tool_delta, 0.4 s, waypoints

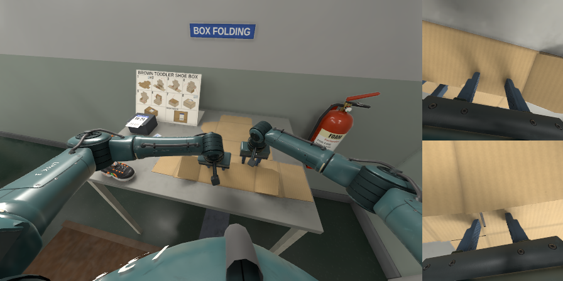R 178 516 442, 2 98 19, -99 0 15, 50. L 21 481 389, 9 92 39, -98 1 20, 50. Base. Head 9 41. Camera 532, 0 66 75, 100 0 0

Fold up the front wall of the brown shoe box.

R505500511500502500500 L513501524500503500501 B500500500
